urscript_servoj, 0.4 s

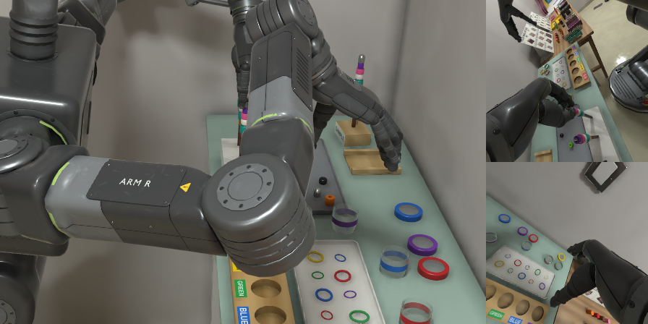R joints 110 35 -72 114 -107 101 -106, 471 -98 1054, 0 0 -100, 100 0 0, 96, tips 15 -12 123, 21 106 124, 4 106 125, -13 107 122, -28 104 102. L joints 138 82 -119 117 127 -72 -49, 365 290 961, 0 0 -100, -17 98 0, 5, tips 18 -36 125, 24 -55 125, 7 -58 126, -10 -41 59, -22 -40 54. Torso joints 207. Base. Camera 235 -1071 1584, 8 87 -48, 100 -7 4
servoj([1.9176, 0.6100, -1.2489, 1.9902, -1.8647, 1.7691, -1.8467]) # right
rq_move(0) # right
set_thumb([0.015, -0.012, 0.123]) # right
set_index([0.021, 0.106, 0.124]) # right
set_middle([0.004, 0.106, 0.125]) # right
set_ring([-0.013, 0.107, 0.122]) # right
set_little([-0.028, 0.104, 0.102]) # right
servoj([2.4021, 1.4312, -2.0761, 2.0341, 2.2154, -1.2568, -0.8515]) # left
rq_move(241) # left
set_thumb([0.018, -0.036, 0.125]) # left
set_index([0.024, -0.055, 0.125]) # left
set_middle([0.007, -0.058, 0.126]) # left
set_ring([-0.010, -0.041, 0.059]) # left
set_little([-0.022, -0.040, 0.054]) # left
set_torso([0.207])
set_base([0.000, 0.000, 0.0000])

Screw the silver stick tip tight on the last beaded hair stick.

servoj([2.3999, 1.4295, -2.0753, 2.0340, 2.2198, -1.2585, -0.8586]) # left
rq_move(228) # left
set_thumb([0.018, -0.034, 0.125]) # left
set_index([0.024, -0.058, 0.125]) # left
set_middle([0.007, -0.060, 0.126]) # left
set_base([0.000, 0.000, 0.0001])
